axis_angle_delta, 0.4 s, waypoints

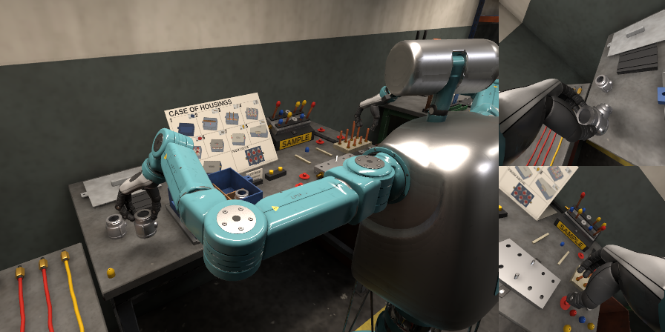R 475 -301 1032, -1 0 -100, 100 0 -1, 45, tips 15 16 124, 21 77 126, 4 76 125. L 442 597 998, 0 1 -100, -64 -77 -1, 36, tips 15 -20 124, 21 -71 125, 3 -70 125. Base. Camera -224 725 1463, 73 -49 -47, -56 -83 0

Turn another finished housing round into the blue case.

right position: 0.0 0.0 0.0; gripper: 4.5; thumb: 0.0 0.0 0.0; index: 0.0 0.0 0.0; middle: 0.0 0.0 0.0
left position: 0.7 -3.9 1.6; rotation: -0.01 0.01 -1.00 25.5; gripper: 2.1; thumb: 0.2 -2.4 -0.6; index: -0.1 1.6 -0.4; middle: 0.1 0.6 -0.2
base: 0.0 0.0 0.0
